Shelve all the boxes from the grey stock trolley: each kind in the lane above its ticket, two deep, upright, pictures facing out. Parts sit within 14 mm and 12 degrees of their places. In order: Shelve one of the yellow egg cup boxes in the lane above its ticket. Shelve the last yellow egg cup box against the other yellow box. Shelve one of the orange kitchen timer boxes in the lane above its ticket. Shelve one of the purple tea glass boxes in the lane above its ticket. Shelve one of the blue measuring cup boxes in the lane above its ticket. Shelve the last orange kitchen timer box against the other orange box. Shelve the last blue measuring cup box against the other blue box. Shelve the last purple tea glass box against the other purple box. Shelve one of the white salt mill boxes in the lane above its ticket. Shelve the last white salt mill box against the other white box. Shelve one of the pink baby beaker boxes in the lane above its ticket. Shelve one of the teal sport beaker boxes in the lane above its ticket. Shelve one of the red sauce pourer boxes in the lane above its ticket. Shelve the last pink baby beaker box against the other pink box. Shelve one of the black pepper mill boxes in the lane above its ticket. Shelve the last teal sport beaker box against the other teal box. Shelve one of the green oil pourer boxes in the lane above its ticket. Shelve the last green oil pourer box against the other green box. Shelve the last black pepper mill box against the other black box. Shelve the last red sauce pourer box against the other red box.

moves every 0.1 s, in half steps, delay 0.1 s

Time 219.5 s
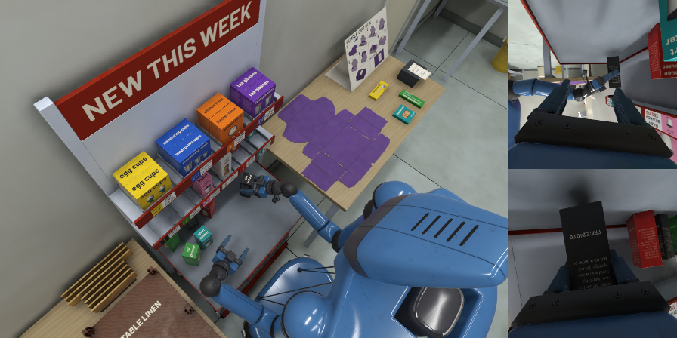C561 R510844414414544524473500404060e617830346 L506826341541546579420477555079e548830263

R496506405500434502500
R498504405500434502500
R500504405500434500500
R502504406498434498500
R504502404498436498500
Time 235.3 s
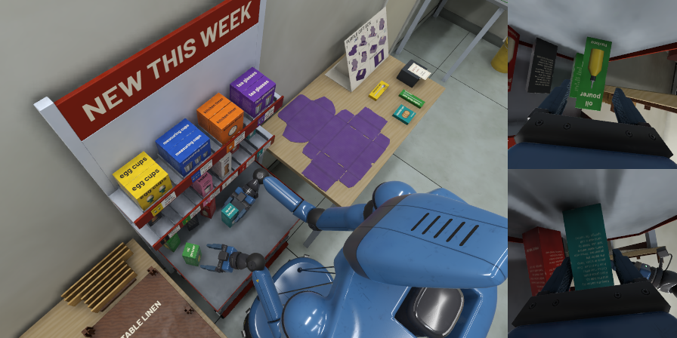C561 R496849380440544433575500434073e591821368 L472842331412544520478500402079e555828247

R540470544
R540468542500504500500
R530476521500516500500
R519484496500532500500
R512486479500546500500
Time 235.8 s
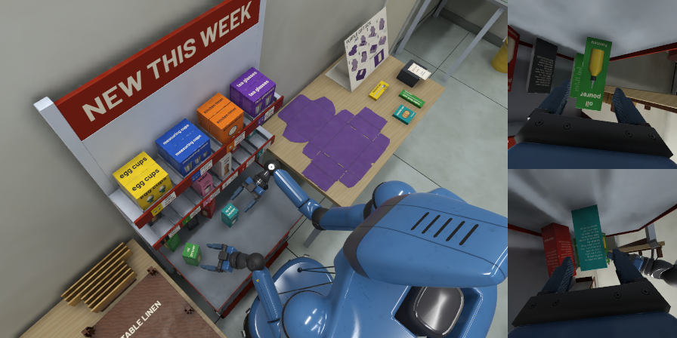C561 R505842389435544439568500427073e596823368 L472842331412544520478500402079e555828247

R509486469500558500506
R507488467500562500500
R505492470500562502500
R501496474500564502500
R500500478498562500500
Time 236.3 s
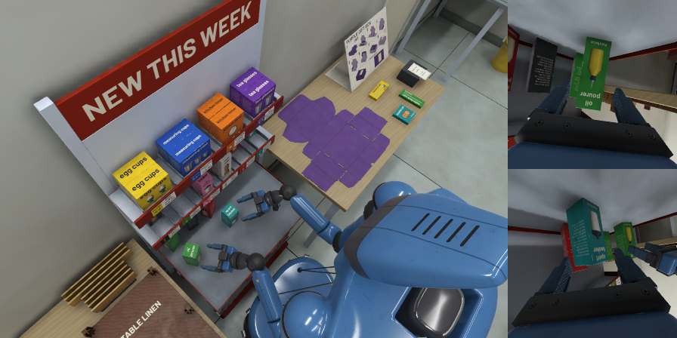C561 R507840381412545483519500402079e618830345 L472842331412544520478500402079e555828247

R500500484500554502500
R499500488500548502500
R499502490500542500500
R499504490500538500500
R499506490500538500500
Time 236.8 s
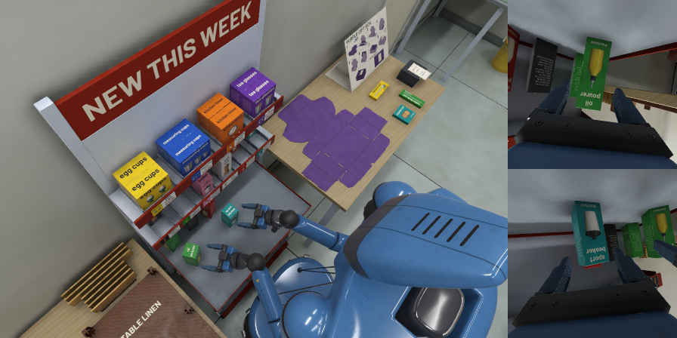C561 R507840377414544525472500404079e632829339 L472842331412544520478500402079e555828247

R499506490500540500500
R499504490500544500500
R501504488500544500500
R501504486500532502500
R501502486500518502500
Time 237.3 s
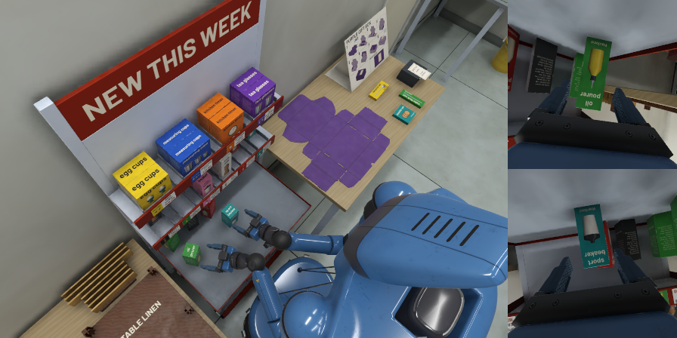C561 R507841373430544556438500421079e628830343 L472842331412544519478500402079e555828247

R503500492500510500500
hold
hold
hold
hold
R489506509 L488506503
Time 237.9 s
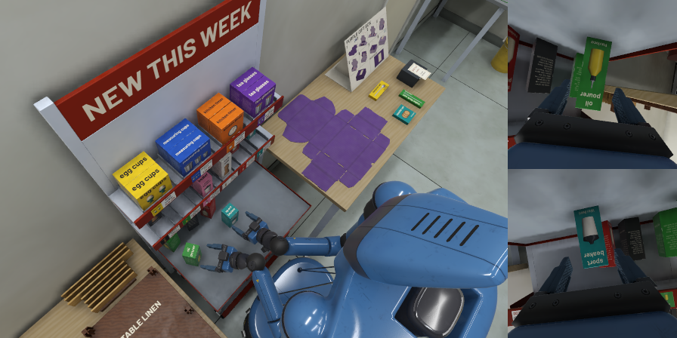C561 R507841372433544560433500426079e625830343 L472842331412544520478500402079e555828247

R478514518500498500500 L473514507
R465522529 L455522509
R456528538 L442528512
R460526536 L446526513
R469520529 L457520510
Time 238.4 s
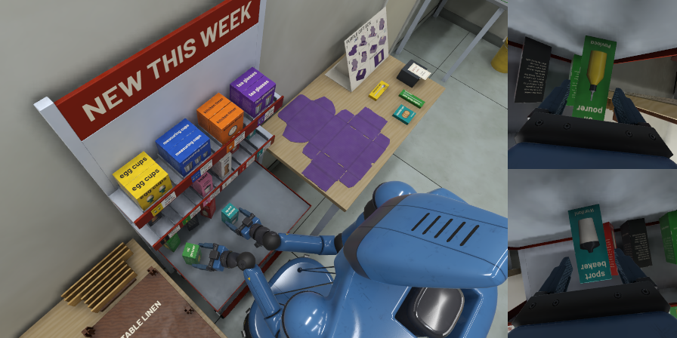C561 R499847379433544560434500425079e619830343 L461847333412544519478500402079e554829253

R476516522 L467516507
R480512516 L475512506
R487508511 L483508504
R491506507500500500479 L490504501500500500478
R496502504 L494502499
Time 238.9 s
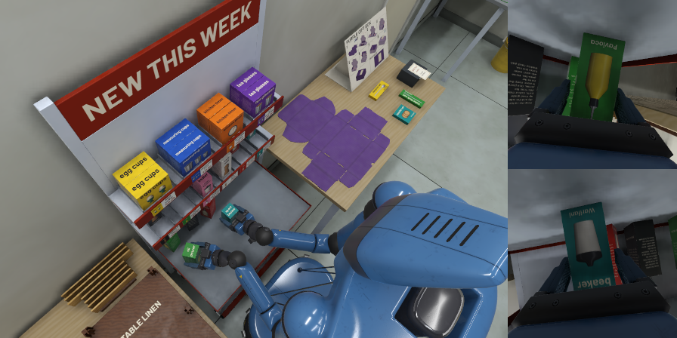C561 R493851384433544559434500425079e612829343 L453851335412544520478500402079e551830259

hold
R500500500
hold
L500500502
R500500500500500500497
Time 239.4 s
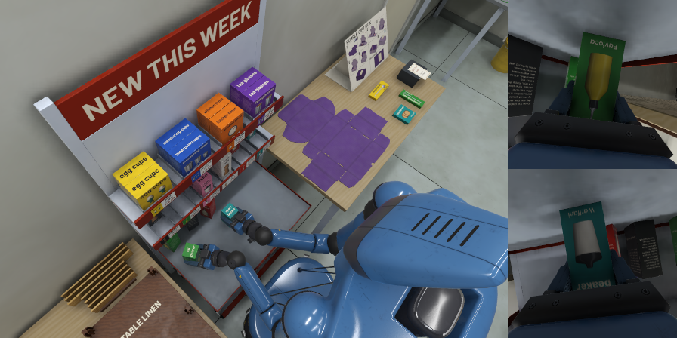C561 R492851384433544560434500425060e612829343 L453851335412544519478500402060e551830259

hold
L500500500
hold
R500498500 L500498500
R500484500 L500484500
R502466502 L502466500
R509444511 L504440504500504500500
R520428522 L507418511500510500500
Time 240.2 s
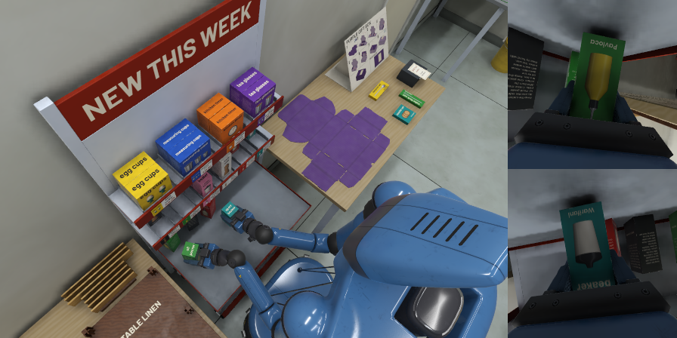C561 R493846385433544559434500425060e612829344 L453846335412544520478500402060e551830259

R536416538 L512400519500516500500
R547412551 L517388528500522500500
R552414560 L521382532500524500500
R556416564 L523382534500526502500
R556416564 L523384534500528502500
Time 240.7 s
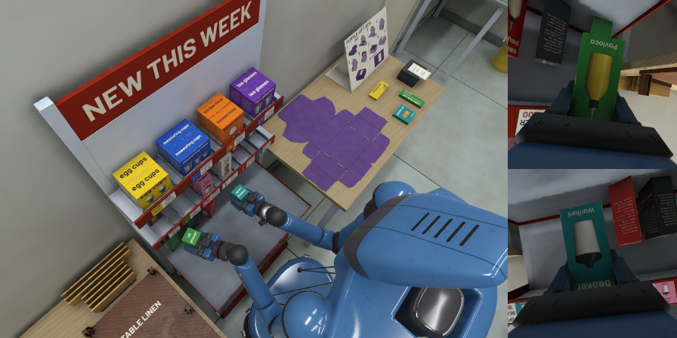C561 R504823397432544559434500425060e614830344 L457817342418544536460500408060e548830264

R556418564 L521386532500528500500
R556418564 L521384532500526500500
R554416564 L519384530500524500500
R554416562500502500500 L517392528500522500500
R554416562 L516406524500516500500
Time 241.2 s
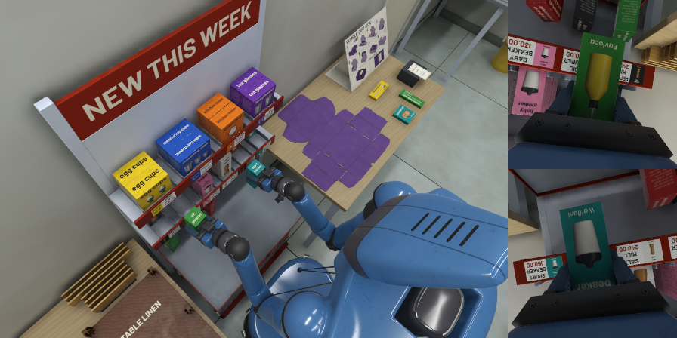C561 R520800415432544559434500425060e610829349 L463785351429544555438500421060e534827282

R552412562 L512430515502508500500
R552412558 L507458509502504500500
R549420553 L502480504
R541430546 L500494500
R529448533
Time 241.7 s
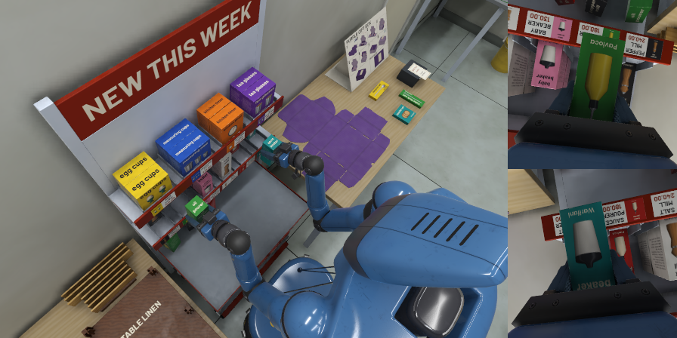C561 R534777431433544559434500425060e598824367 L465772354433544560433500425060e523820295

R516468520
R507486509
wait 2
R500498498
hold
R496498504 L495498506
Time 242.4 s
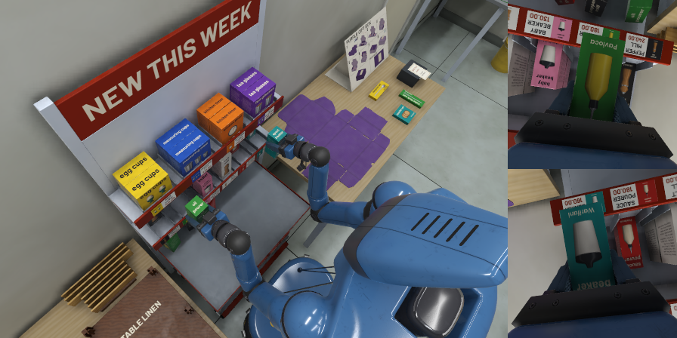C561 R537772435433544560434500425060e595820376 L465772354433544560433500425060e523820295

R487500513 L484498514
R471500527 L467498529
R454500539 L451500543
R447500545 L443500550
R451500545 L438500552
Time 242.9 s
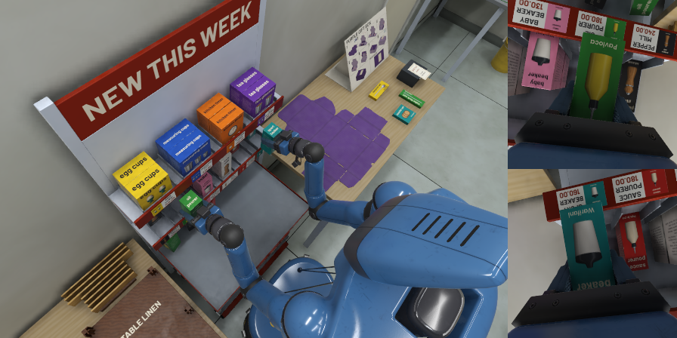C561 R531772441433544560434500425060e592818378 L458772361433544560433500425060e520818298

R458502538 L440500552
R467504529 L447502549
R478510520 L454506541
R487516511 L460508534
R495520506 L469510527
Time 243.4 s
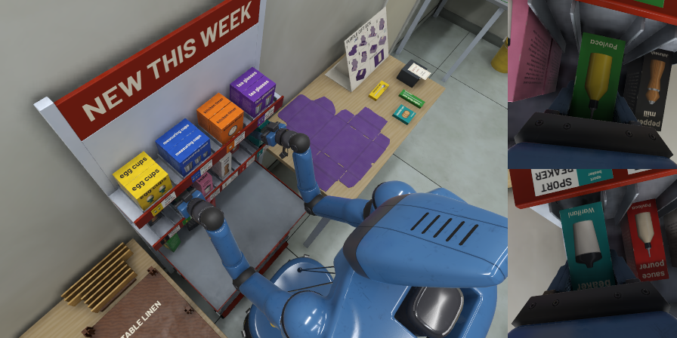C561 R520774450433544560434500425060e587814382 L442773375433544560433500425060e513812304

R500518500 L476510522
R502514498 L484512514
R502508498 L493514505
R502504498500500500514 L498514500
L500510498
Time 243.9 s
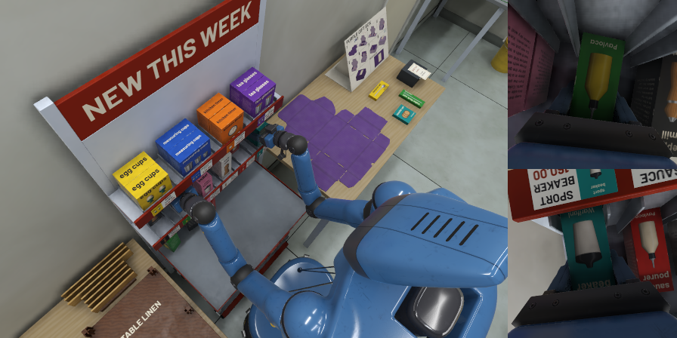C561 R519778451433544560434500425060e589816379 L436777380433544560433500425060e511810305

L502506498500500500514
hold
R500500500
hold
R500500500
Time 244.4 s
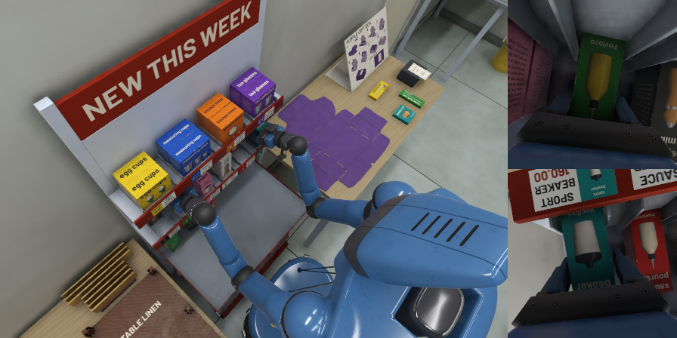C561 R519779451433544560434500425074e590816379 L436779380433544560433500425060e512811304

L500500500
hold
hold
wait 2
R505496494
R513490487
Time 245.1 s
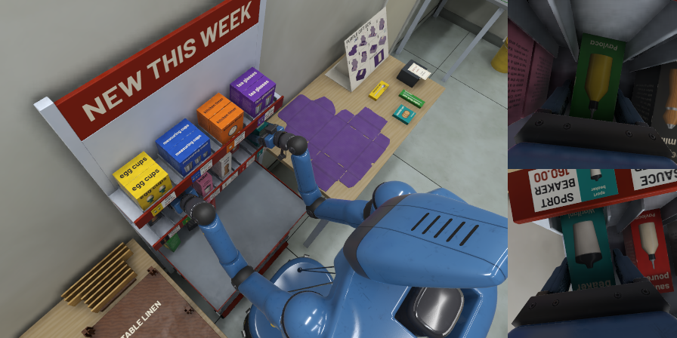C561 R519779451433544560434500425074e590816379 L436779380433544560433500425074e512811304

R524484478 L504496496
R533478471 L513490487
R542472462 L526484479
R551468455 L535476469
R541474450500498500500 L544470458
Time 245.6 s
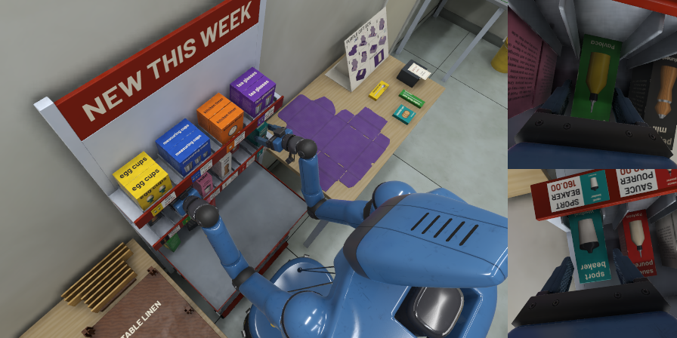C561 R528773443433544560434500425074e591817379 L440776377433544560433500425074e513812303

R516488443498492498500 L554464447
R487510432497484494505 L549456433
R462530420495480491500 L535448417500500502500
R445542412493476491500 L516440407499502510500
R437548409493474491500 L498430405498502518500
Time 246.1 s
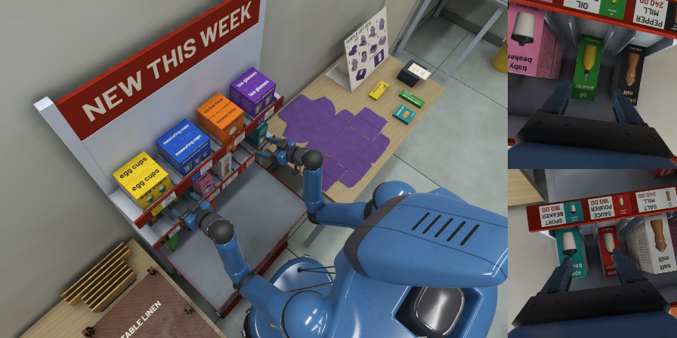C561 R526775424428549550443500418077e591819374 L452764358432542560433499426074e513813301

R435550409493472491500 L483424410497504526505
R437550409493472491500 L473418415497504530500
R439550407493472491500 L462414422497504532500
R442548404493472489500 L453412427497504534500
R447542406493474491500 L447412432497506534500
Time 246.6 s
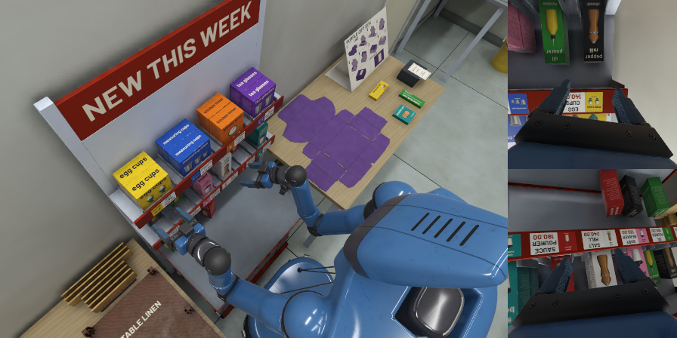C561 R509789399423558526467499406079e590823362 L445742335426525562433479429079e499808295

R452538415495478493500 L442410440496506536500
R463530432496486496500 L435412443496506538500
R478518458498494498500 L431416447498506540500
R490508479 L425422448498506542500
R497502492498498500500 L419430447497506544500
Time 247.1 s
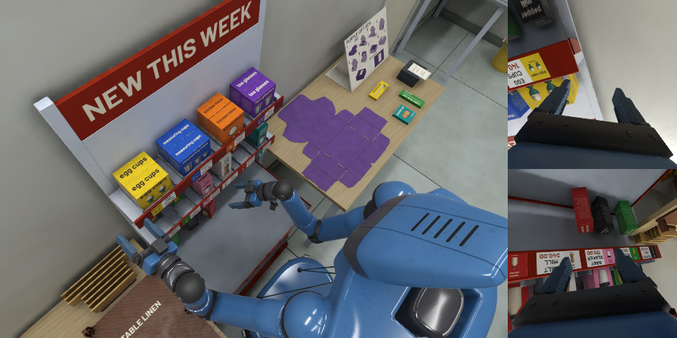C561 R499797380423563514480497402079e590824355 L428718318425500566441453434079e481798279

L419444447497506544500
L423464448498506540500
L438482453499504530500
L459494468501502514500
L480498484
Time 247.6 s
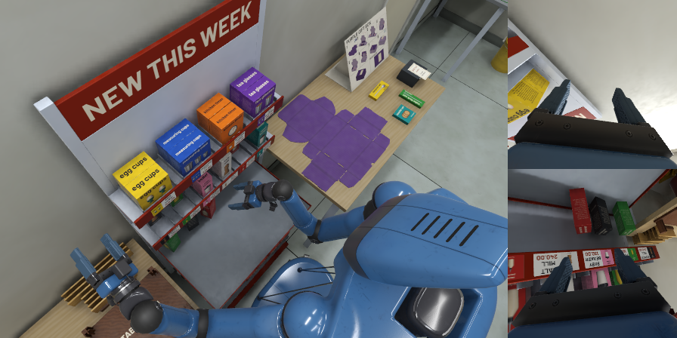C561 R498798380423563513480496402079e589824355 L408707305433478570457434438079e477795264

L492500495500500502500
hold
hold
hold
hold
R495510487500498498500
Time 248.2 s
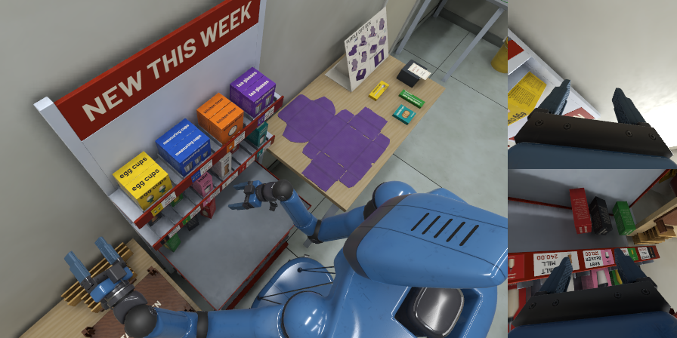C561 R498797380423563513480496402079e589824355 L406707303433477571458434438079e476794262

R489522473498496496500
R474540459495500493500
R457558451493510493500
R438566453496522500500 L500500498
R425564462499532506500
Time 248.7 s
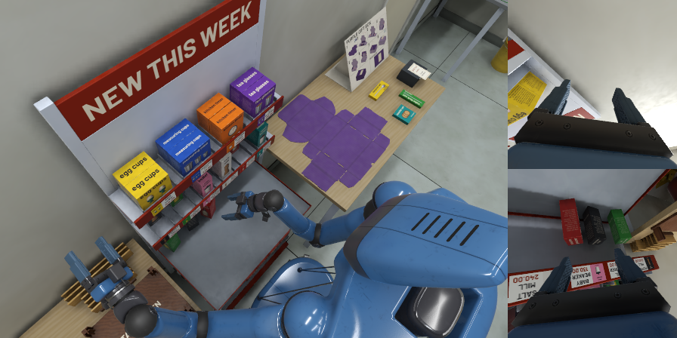C561 R491808370426566514476493403079e590824351 L406707304433477571458434438079e476794262

R413552471505538515500
R402540476510538523500
R399528469513530527500
R400520458515520530500
R405520446516508524500
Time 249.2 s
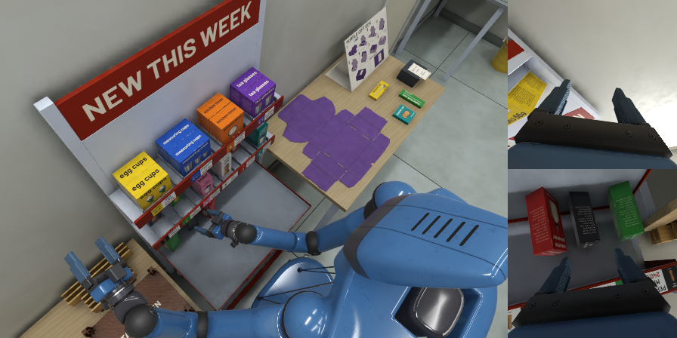C561 R465820362424551541448493415079e584822342 L406707303433477571458434438079e476794262

R414524437516500518500
R428530438513494509500
R443536444508492499500
R466532460505494494500
R484524476503496494500
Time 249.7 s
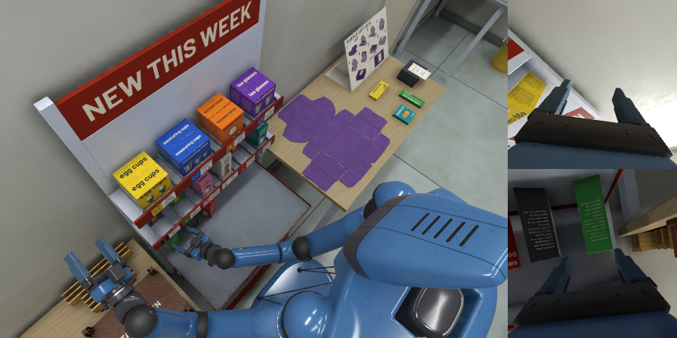C561 R445829346420539545450498413079e571815334 L406707303433477571458434438079e476794262

R493512489
hold
hold
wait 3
R502500502
hold
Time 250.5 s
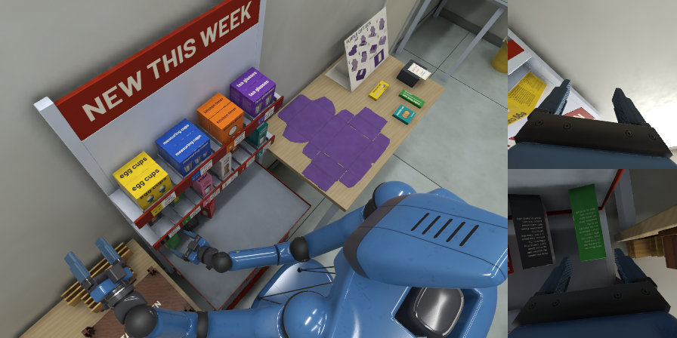C561 R444831344420540545451500413079e569813333 L406707303433477571458434438079e476794262

hold
hold
R489504507
R476510514
R462518522
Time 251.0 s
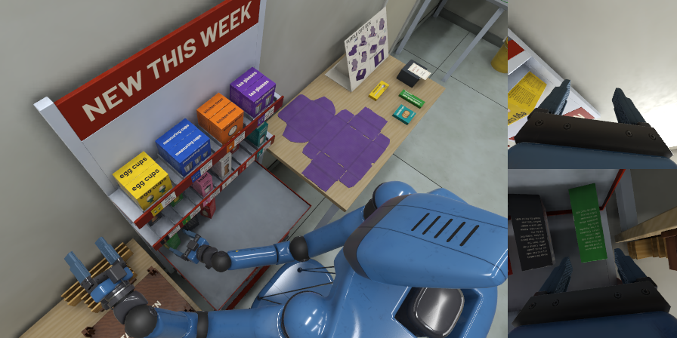C561 R442832345420540545451500413079e568813333 L406707303433477571458434438079e476794262

R453524525
R455522526
R464518522
R470514517
R477512512
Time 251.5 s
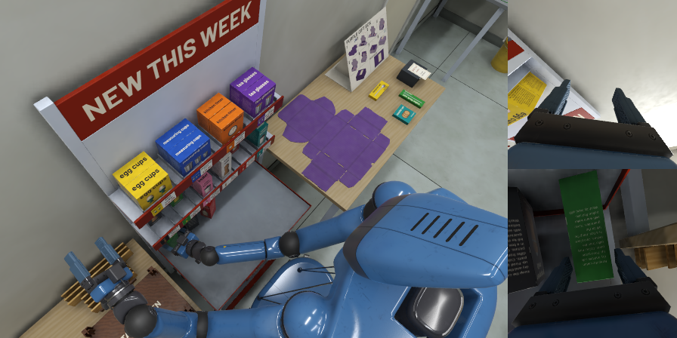C561 R431838351420540545451500413079e557804335 L406707303433477571458434438079e476794262

R485508507
R491504505498500498478
hold
R498500502500500500500
hold
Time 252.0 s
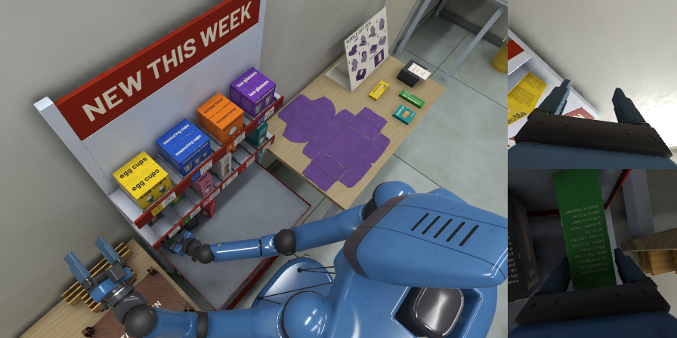C561 R427840353420541544451500413079e552798335 L406707303433477571458434438079e476794262

hold
hold
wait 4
R500496500
R500484500
R502470498
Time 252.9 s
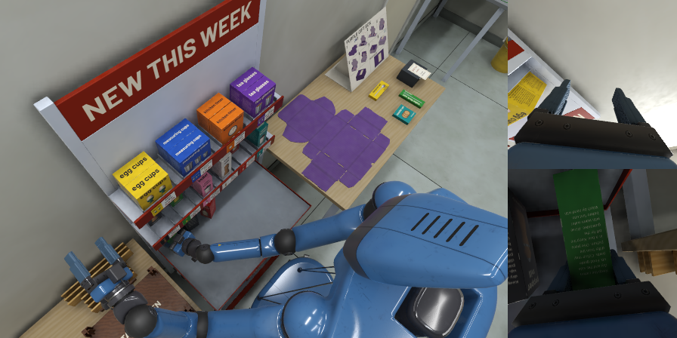C561 R427839353420541545451500413060e552798335 L406707303433477571458434438079e476794262

R515466495500498500500
R529466491500494502500
R549474491500490502500
R567484491502484500500
R585492497502480500500
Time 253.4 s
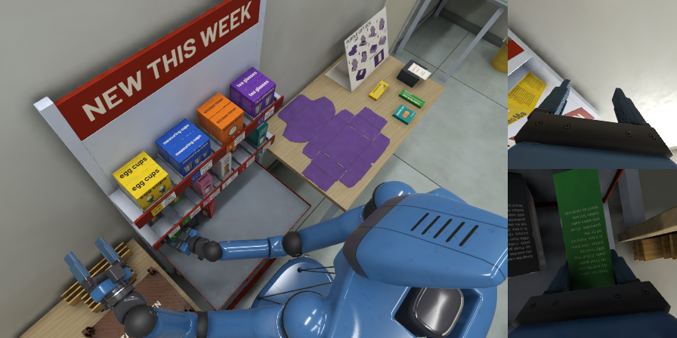C561 R435832351418541539457500410060e561808336 L406707303433477571458434438079e476794262

R596498506500476502500
R602504521500470502500
R605508535500468500500
R598508548500466500500
R585506555500466502500
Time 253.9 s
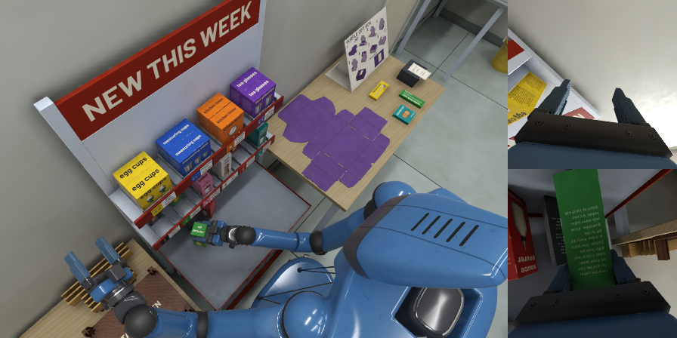C561 R463833356410542516483500402060e591825343 L406707303433477571458434438079e476794262

R573504556500468502500
R563502553502474500500
R546500541502484500500
R530500525
R515502512
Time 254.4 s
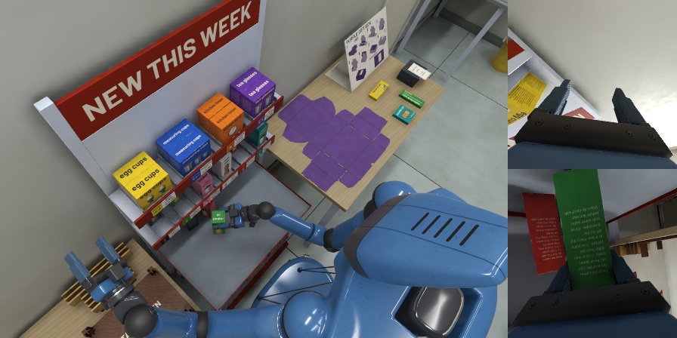C561 R480834369409541495506500400060e607829347 L406707303433477571458434438079e476794262

hold
hold
R500508502 L509490511500502502500
R502518502 L521480526499506506500
R502522500 L541466548501510510500
